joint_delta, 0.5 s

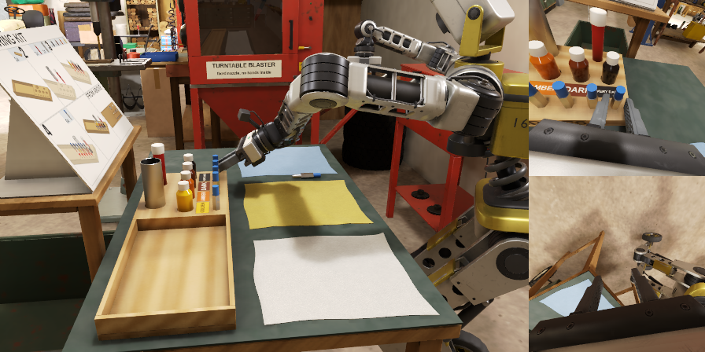R joints 90 75 -69 105 -73 106 -70, 376 -345 163, -5 20 -98, -97 -25 0, 51. L joints 107 35 -129 101 -147 66 -67, 606 239 65, 80 29 -53, 34 -94 0, 27. Torso joints 307. Base. Camera 75 1131 453, 38 -84 -37, -91 -41 -1

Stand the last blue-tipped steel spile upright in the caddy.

L526519512574511551522500 B500500500
